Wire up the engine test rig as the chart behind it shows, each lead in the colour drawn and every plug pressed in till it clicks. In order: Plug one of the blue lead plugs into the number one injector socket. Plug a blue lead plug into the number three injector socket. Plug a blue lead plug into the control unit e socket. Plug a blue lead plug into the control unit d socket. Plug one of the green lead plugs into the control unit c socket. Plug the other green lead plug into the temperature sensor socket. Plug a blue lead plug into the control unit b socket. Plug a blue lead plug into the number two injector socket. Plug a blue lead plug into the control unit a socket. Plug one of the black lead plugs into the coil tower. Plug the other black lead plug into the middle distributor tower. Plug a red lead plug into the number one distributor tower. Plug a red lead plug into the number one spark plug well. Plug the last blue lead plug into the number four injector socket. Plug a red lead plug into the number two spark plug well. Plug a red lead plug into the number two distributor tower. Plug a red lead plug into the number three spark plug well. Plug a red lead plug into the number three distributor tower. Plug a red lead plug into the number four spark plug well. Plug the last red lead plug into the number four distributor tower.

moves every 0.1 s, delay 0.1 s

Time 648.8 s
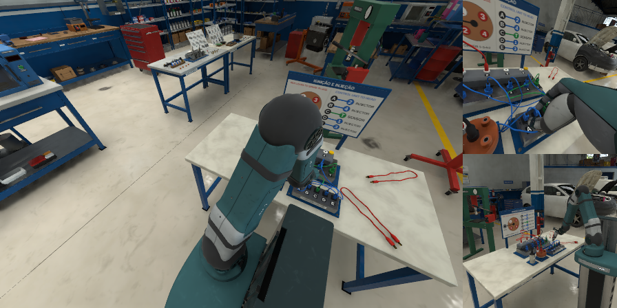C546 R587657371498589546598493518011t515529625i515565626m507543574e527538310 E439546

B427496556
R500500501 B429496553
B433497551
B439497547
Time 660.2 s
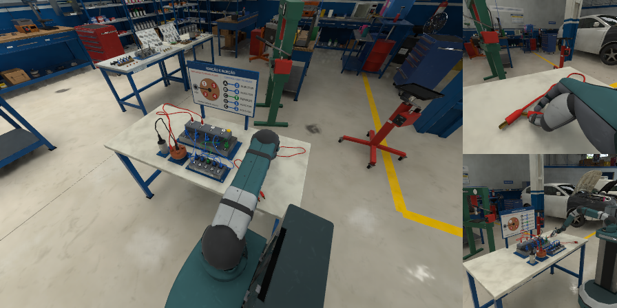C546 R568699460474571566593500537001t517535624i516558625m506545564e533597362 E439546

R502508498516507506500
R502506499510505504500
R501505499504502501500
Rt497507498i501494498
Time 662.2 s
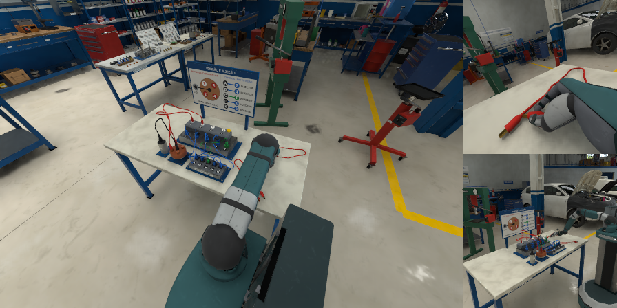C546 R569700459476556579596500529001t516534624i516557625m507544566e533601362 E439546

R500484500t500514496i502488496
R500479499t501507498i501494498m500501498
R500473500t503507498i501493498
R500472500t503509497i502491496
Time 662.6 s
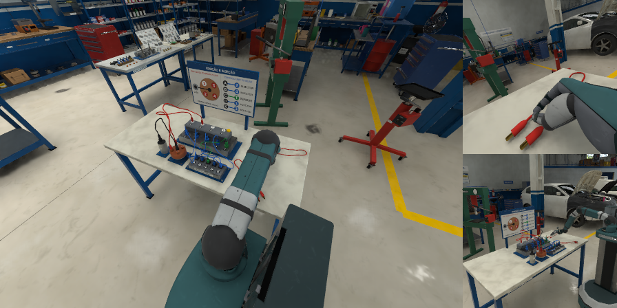C546 R569691459476556579596500529000t514541622i517551623m507545563e533593361 E439546

R499480501t501499502i499502502m500499511
Ri499502502
Rt501501502i499500502
R500500500t501500501i500500501
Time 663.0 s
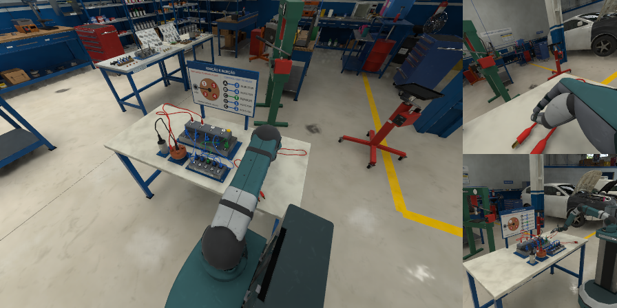C546 R569686459476556579596500529000t514540624i516553626m507543573e532589360 E439546

R498498501495497495500t501487500i499513500
R497497504489492489500
R495496506485488485500
R494497506484487484500
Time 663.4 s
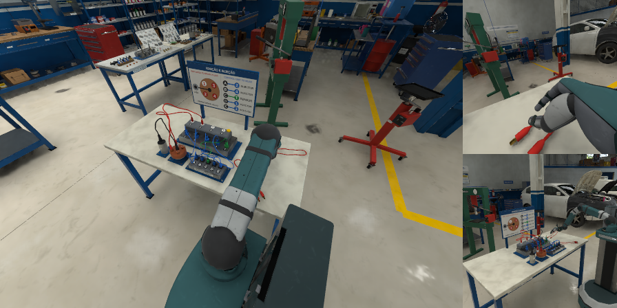C546 R568686460476568569592493539011t515528625i515565626m507544574e531587360 E439546

R494496507484486484500
R494496507485485485500
R493497507485485485500
R493497506485484485500
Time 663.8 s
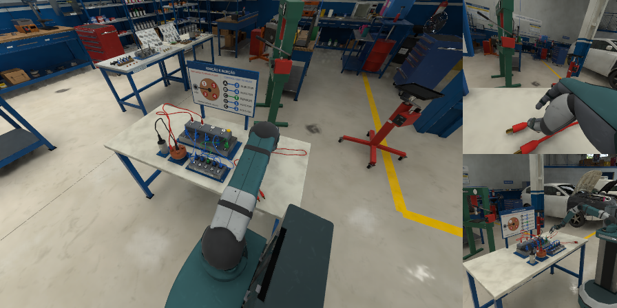C546 R565685462481586548579484560013t515527624i515566626m507544574e530585360 E439546

R494497506485483486500
R494497506485483486500
R493498507486482486500
R493498507486481487500
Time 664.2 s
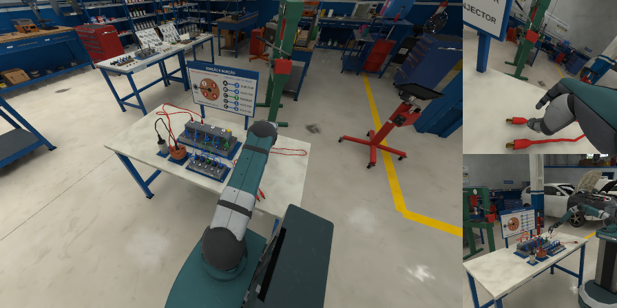C546 R563685464491596525558485580013t515527624i515566626m507544574e528586361 E439546

R493498506486481487500
R493498506487481488500
R492498506487480488500
R492499506487480488500
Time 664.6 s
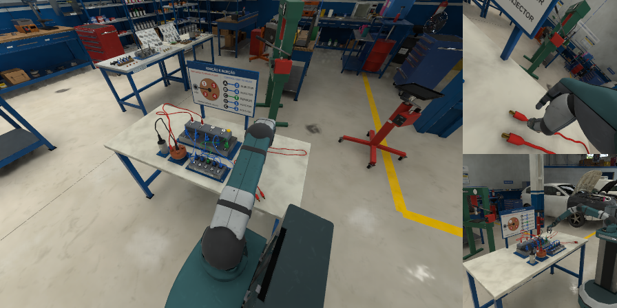C546 R561684466504600505532494595013t515527624i515566626m507544574e526590363 E439546

R495499504491485492500
R498500502496493496500
hold
hold
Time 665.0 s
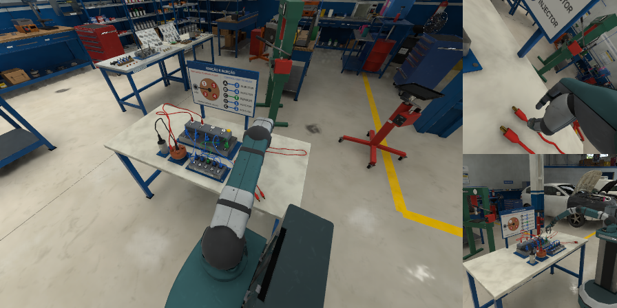C546 R560684466512599498518500598013t515527624i515566626m507544574e526593364 E439546

R498514504
R497528507500501501500
R498533506500501501500
R499525504
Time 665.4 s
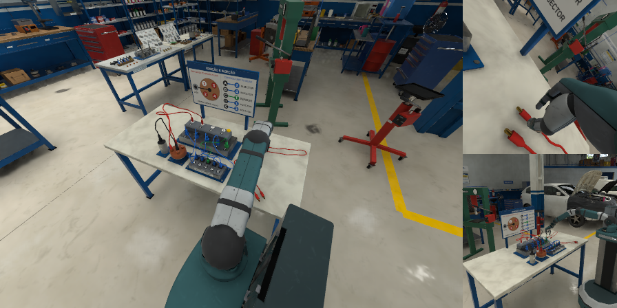C546 R560691468511599497519501598013t515527624i515566626m507544574e526598365 E439546

R499517501
R499513501
R500511501
R500509500
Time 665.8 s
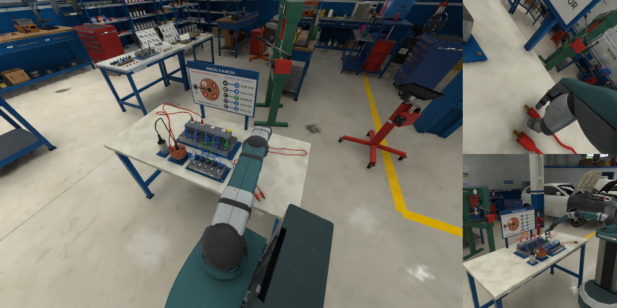C546 R559699469511599498519500598013t515527624i515566626m507544574e526606366 E439546

hold
hold
Rt500506500i500494500
R500500499
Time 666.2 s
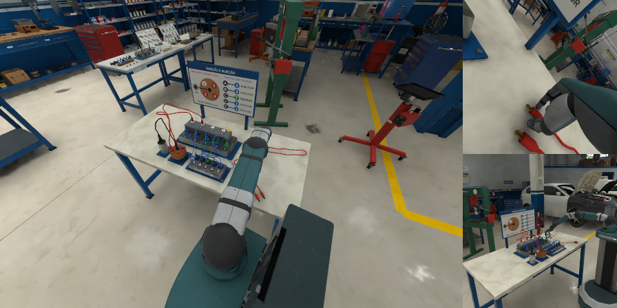C546 R559700469511599498519500598013t515527624i515566626m507544574e526608367 E439546

R500500499i501493500
R500499499t500505500i501493500
Rt500504500i501493500
R500498500t500502499i500496498
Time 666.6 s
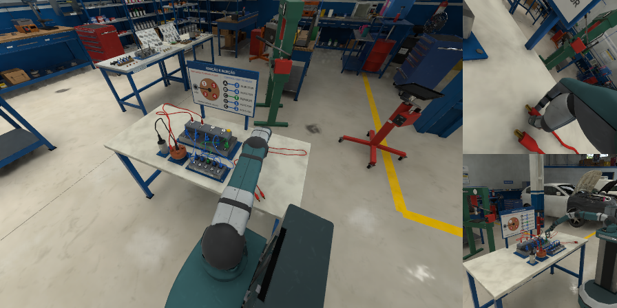C546 R559699469511599498519500598004t515533625i516560627m507544574e526607366 E439546

Rt500506498i501492497m500500498
R500499500500501501500t501510496i502490495m500500497
R501500501501506504500t501511496i502490496m500500497
R503500503502511508500t501512497i502489497m500500497
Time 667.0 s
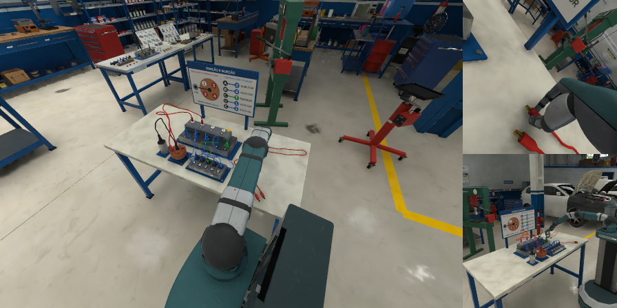C546 R559699469508600498522500598003t515533624i516558625m507544571e526607366 E439546

R504500504503514510500m500500497
R504499503504515510500t501511497m500500497
R503500502504515510500i501489496m500500497
R503500502505515510500
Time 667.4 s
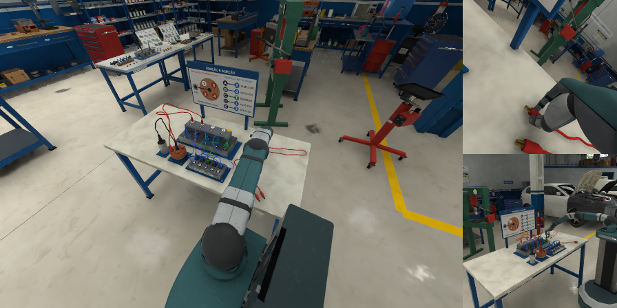C546 R560699470496600502539500592003t515533624i516558626m507544568e527609366 E439546

R504501502505515509500m500500497
R504500502506514509500
R504500502507514509500m500500497
R503500501507514509500
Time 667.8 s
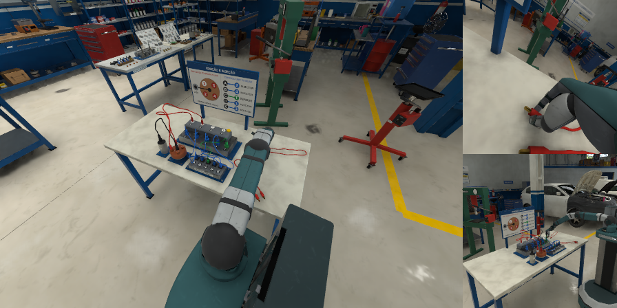C546 R561699472484598511558500582003t515533624i516558626m507544565e528610366 E439546

R503501501507514509500
R504501500508514509500t503511497m500501499
R504501500509514509500
R504501500510513508500
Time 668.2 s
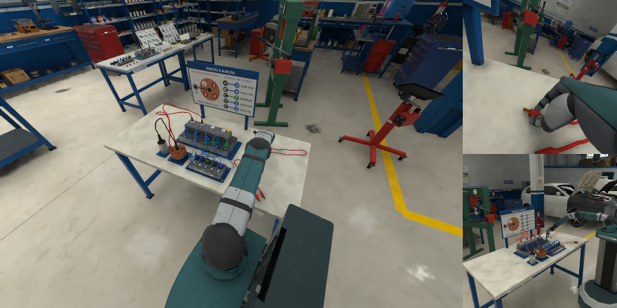C546 R562699473475593528574500567003t515533624i516558626m507545563e529607365 E439546

R503502500510512508500
R503502499511512508500
R503502499512512508500
R503503498512511508500
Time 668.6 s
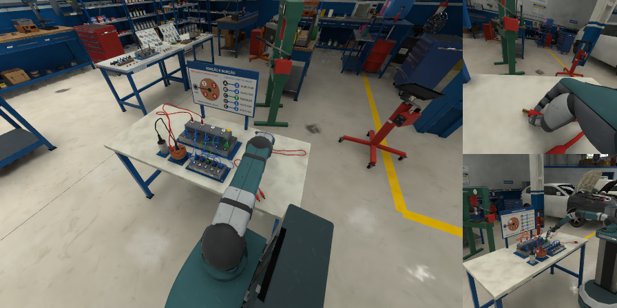C546 R563699473471584547585500553003t516533624i516558625m507545563e529605365 E439546

R503504499513510507500
R503505499514510507500
R502506498515509507500
R502506498514508506500
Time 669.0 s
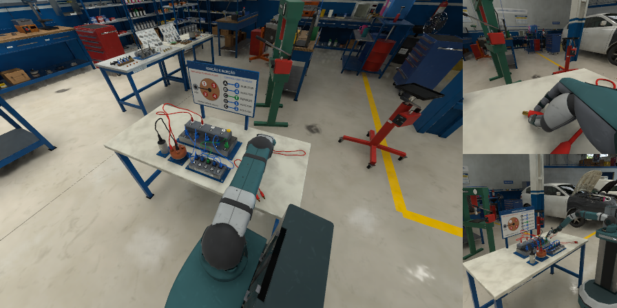C546 R564700474471569566591500541003t517534624i516557625m507545563e530606365 E439546

R501506499509505504500
hold
Rt499510497
hold
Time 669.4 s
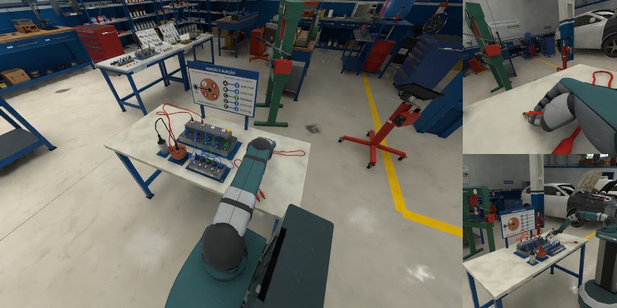C546 R565700474471562573593500537003t517533624i516557625m507545563e530608365 E439546

Ri502491497
Rt498508498i501493498
Ri501494498
Rt498507498
hold
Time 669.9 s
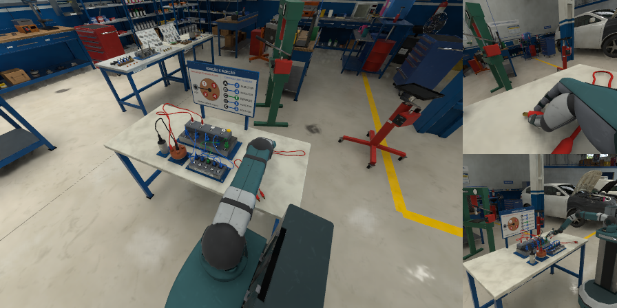C546 R565700474471562573593500537003t517533624i516557625m507545563e530608365 E439546

Rt498506498i500495498m500500501
Ri500495499
Rt499509497i501494498m500499502
Rt499514496i502488496
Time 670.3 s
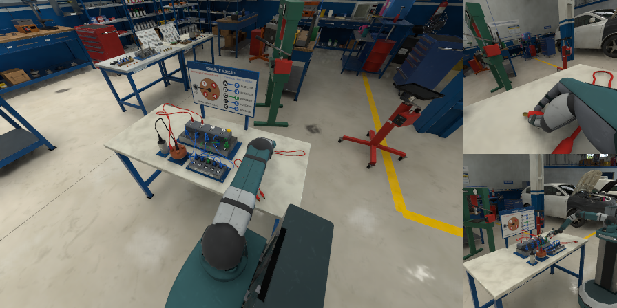C546 R565700474471562573593500537003t517533624i516558625m507545564e530608365 E439546

Rt500517494i503484494m499500500
R500502500t499517494
R501500500m500501498
R501497500i502484494
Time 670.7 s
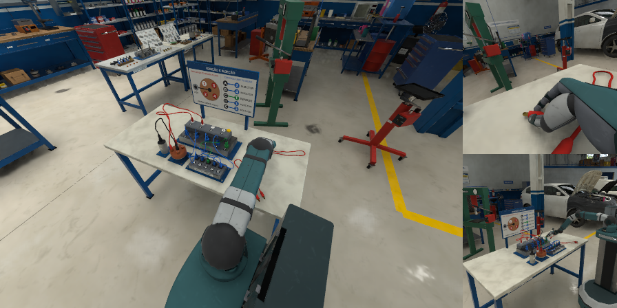C546 R565700474471562573593500537002t517534624i517557625m506545564e530608365 E439546

R500492500
R500484500t501514495i502487495
R500478500t501506498i501495498
R500473501i501496499
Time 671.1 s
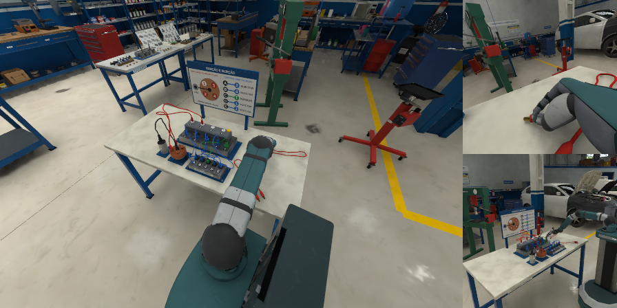C546 R565695473471563572593500537000t515541622i517551623m507545563e530602364 E439546

R499472501t501504499i501495498
R499481500t500498503i499501502m500498511
Ri499501502
Rt500501502i500499501
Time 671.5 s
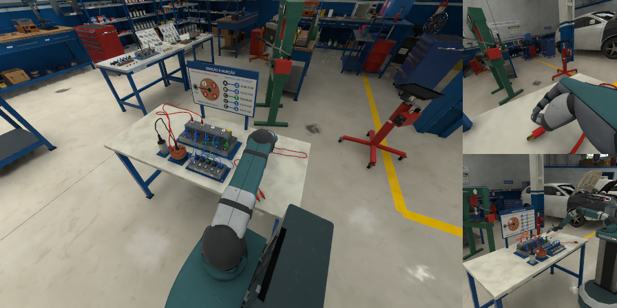C546 R565687474471563572593500537000t515539623i517552624m507544565e529596363 E439546

R500500500t500501500i500499500
R500499500495496495500t500489499i499514499
R500498500489491489500i499510499
R499497500485487485500t500490500i499513500
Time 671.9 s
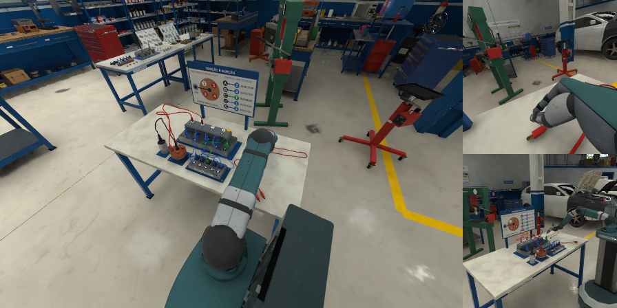C546 R565687473472567568592497540001t515534624i516557626m507543574e529595363 E439546

R499497499483485484500i499507500
R498497500483485485500
R498498500484484485500
R498498500484483486500
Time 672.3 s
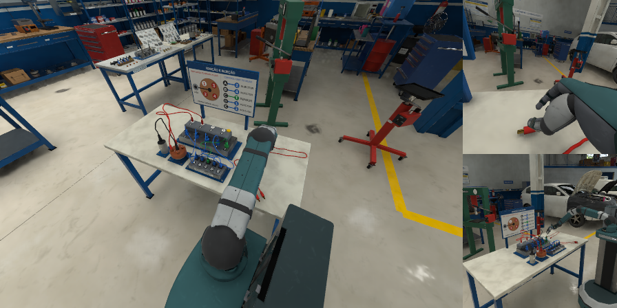C546 R565686472477586545580490560013t515527625i515566625m507543574e529594363 E439546

R499498500484482486500
R499498500485482487500
R498499500485481487500
R498499500485480488500
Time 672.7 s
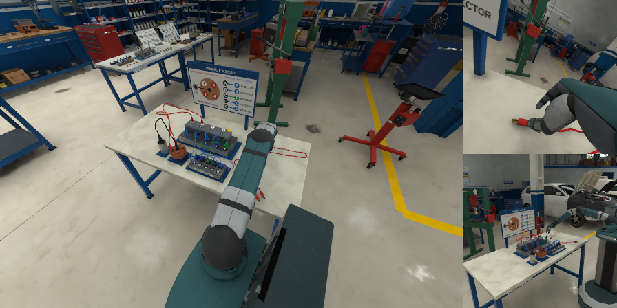C546 R565686471485596523563491577013t515527625i515567625m507543574e529596363 E439546

R498499500486480488500
R498499500490485492500
hold
hold
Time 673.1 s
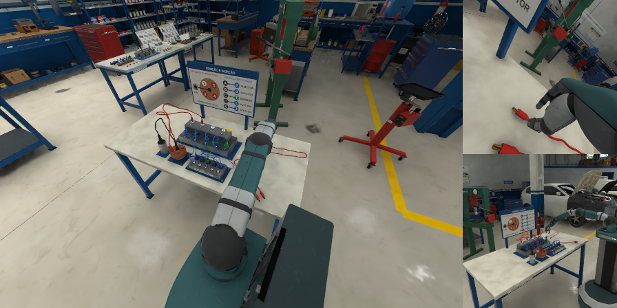C546 R564686471498600501539500592013t515527625i515567625m507543574e528602365 E439546

R500500500500500500500
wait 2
R498508504
R495519509
R494525510500499500500
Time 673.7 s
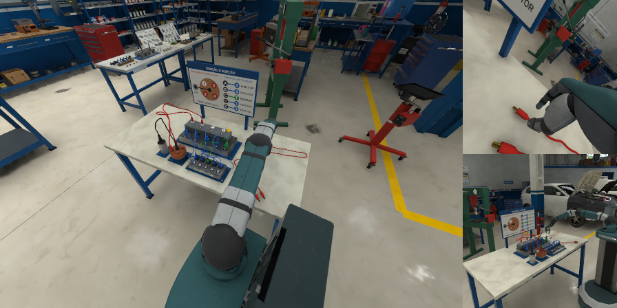C546 R564687471498600501538500592013t515527625i515567625m507543574e528604365 E439546

R496522507
R498516503
R499512501
R500510500
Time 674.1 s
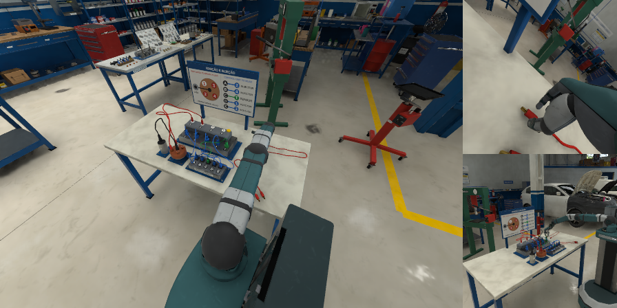C546 R562696474498600501537500593013t515527625i515567625m507543574e527617366 E439546

R500509500
R500505500
R500502500
hold
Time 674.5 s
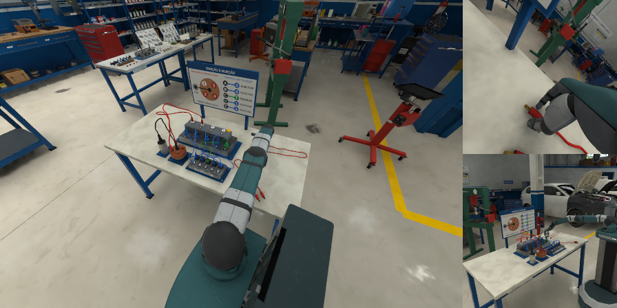C546 R562699474498600501537500593013t515527625i515567625m507543574e527621366 E439546

hold
R500500500
Rt500504500i500498500
Rt500507500i500495500
hold
Rt500506500i500495500
Rt500505500i501495500
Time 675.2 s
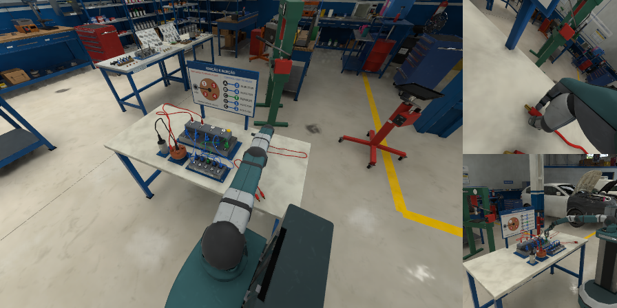C546 R562699474498600501538500593005t515533625i515563625m507543574e527621366 E439546

Rt500503500i500497500
Rt501504499i501496499
Rt501508497i501493497m500500497
Rt501511496i502490496
Rm500500497
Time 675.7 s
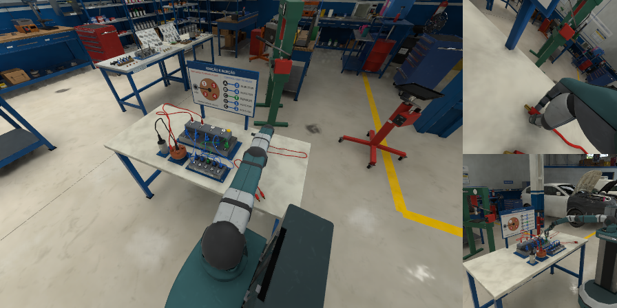C546 R562699474498600501538500593002t515535625i516561626m507543573e527621366 E439546

Ri502489497m500500497
Rm500500497
Rm500500497
hold
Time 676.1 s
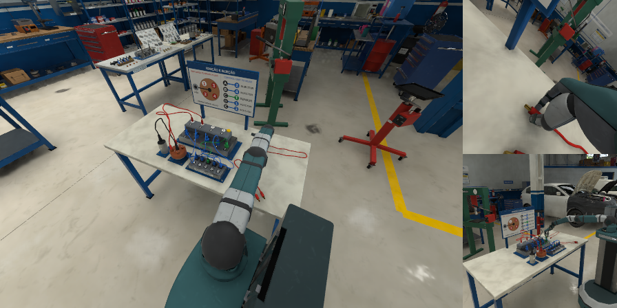C546 R562699474498600501538500593001t515536624i516560625m507544569e527621366 E439546

Rt501511497i501490497m500500497
R501500501501505503500
R503500502503511507500m500500497
R504500502505514509500
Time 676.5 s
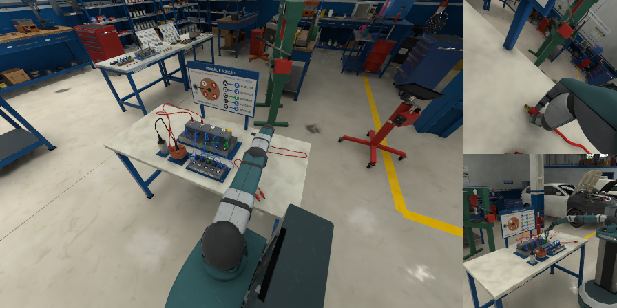C546 R563699474495600502542500591001t515536624i516560625m507544566e527622366 E439546

R503501502506515510500m500501498
R503500502506515510500
R504500502507515510500
R504501501508515509500
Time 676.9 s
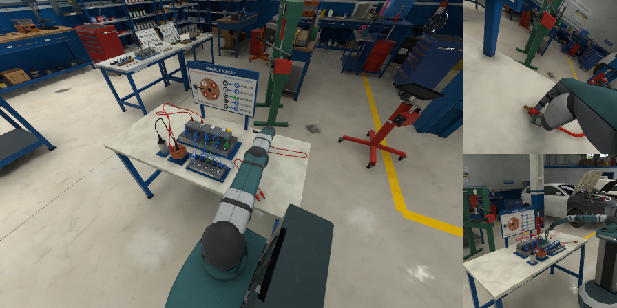C546 R564699476483598513560500580002t515536624i516560625m507545564e528620366 E439546

R504501500509514509500
R504501500509514509500
R504502500509514509500
R504502500510513509500
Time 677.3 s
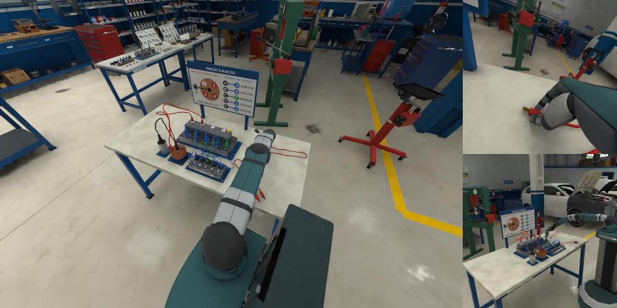C546 R565699477475592529575500566002t515536624i516560625m507545563e529615366 E439546

R503502499511513508500
R503502499512512508500
R503503499513511508500
R503503498514511508500
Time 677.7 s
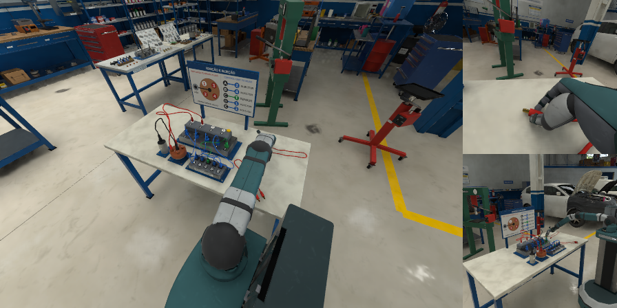C546 R566699477471581551587500550001t515536624i516560625m507545563e530611365 E439546

R503503498514510508500
R502503499510507505500
R501502500505503502500
hold
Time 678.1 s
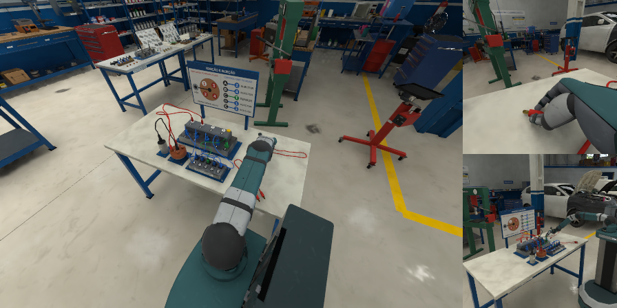C546 R567700477471571565591500541001t515536624i516560625m507545563e530611365 E439546

hold
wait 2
Rt502512496i501488496
Rt503516494i503484494
R500500500
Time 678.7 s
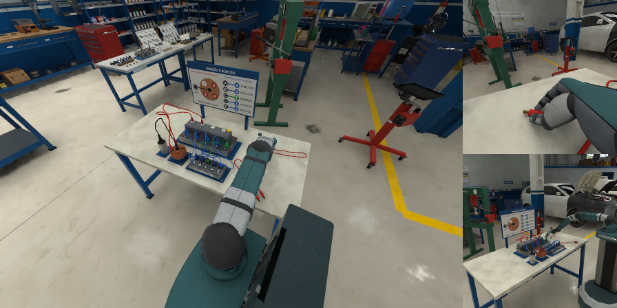C546 R567700477471571565591500541001t515536624i516560625m507545563e530611365 E439546

R500498500t502517494i503483494
R500494500t501514495i501485495m500501499
R499490501t501509497i500490497
R499483501t502507498i501492497
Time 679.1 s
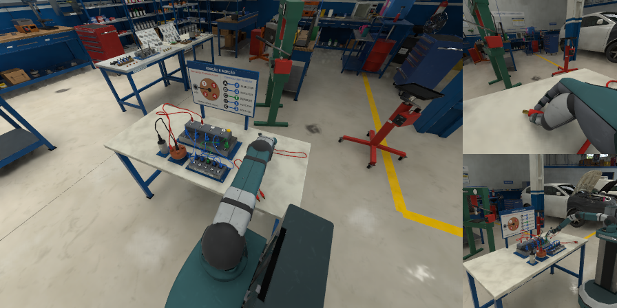C546 R567698477471571565591500541001t515537624i516560625m507545563e530609365 E439546

R500478500
R500472500t500504499i501496499
R500472499t499505498i500496499
R499481500t498499502i499502502m499498512
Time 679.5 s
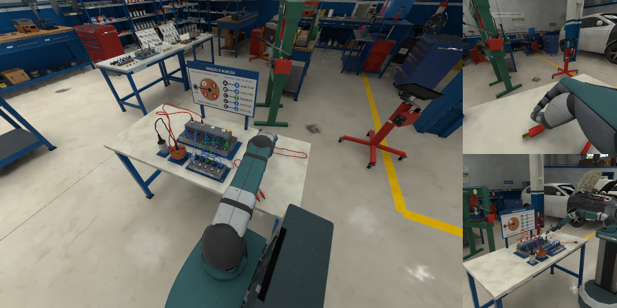C546 R567689477471570565591500541000t516542623i517554624m507546562e530600364 E439546

Rt499499502i499501502
Rt500500501i500499501
R501500500t500502500i500496500
R513499492499500498500t500503499i500498499
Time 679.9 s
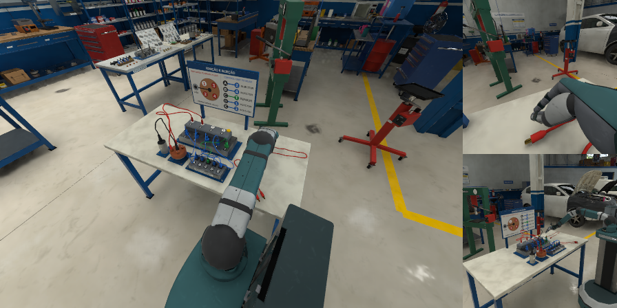C546 R567686477471571565591500541000t515541624i516555626m506543574e530599364 E439546

R530500483497501495500t501509497i502492497m500500498
R542500477496502493500t501514495i502487495m500500497
R546500475496502493500t501505499i501495499m500500497
R546500475496502493500t500503499i500497499m500500497
